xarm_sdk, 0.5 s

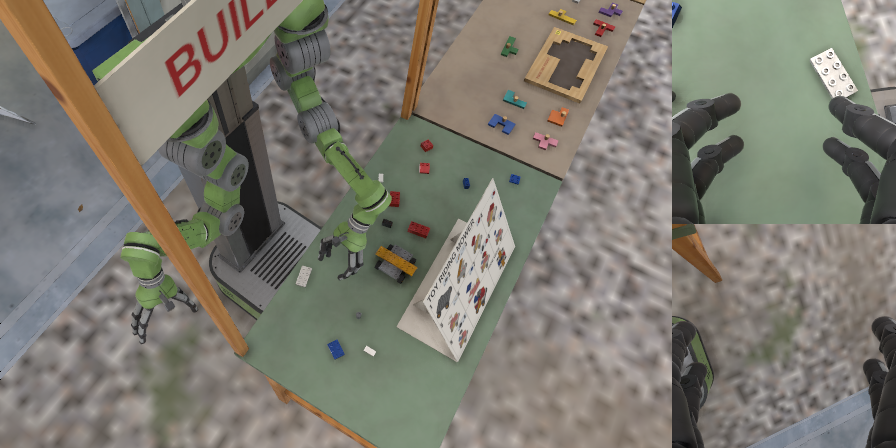R 158 -502 144, 20 -29 -94, -20 -95 24, 126, tips 18 -74 147, 18 74 147, -18 74 147, -18 -74 147. L 399 -89 78, -9 -55 -83, -99 16 0, 65, tips 18 41 147, 18 -40 147, -18 -41 147, -18 41 147. Base. Camera 759 -557 1387, -29 39 -87, 80 60 0
right.set_servo_cartesian([158.1, -501.8, 143.5, 165.4, -14.3, -8.5])
right.set_gripper_position(850)
right.move_thumb(18.4, -73.8, 146.7)
right.move_index(18.4, 73.7, 146.7)
right.move_middle(-18.4, 73.7, 146.7)
right.move_ring(-18.4, -73.7, 146.7)
left.set_servo_cartesian([399.1, -88.7, 77.7, -180.0, -33.7, -99.3])
left.set_gripper_position(439)
left.move_thumb(18.4, 40.8, 146.8)
left.move_index(18.4, -40.3, 147.0)
left.move_middle(-18.4, -40.9, 146.5)
left.move_ring(-18.4, 40.9, 146.7)
base.move(0.0, 0.0, 0.0)

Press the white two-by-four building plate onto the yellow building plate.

right.set_servo_cartesian([158.0, -501.8, 143.5, 165.4, -14.3, -8.5])
left.set_servo_cartesian([351.5, -126.1, 64.3, -180.2, -34.0, -133.5])
left.move_thumb(18.4, 40.3, 146.8)
left.move_index(18.4, -39.9, 147.0)
left.move_middle(-18.4, -40.7, 146.4)
left.move_ring(-18.4, 40.5, 146.6)
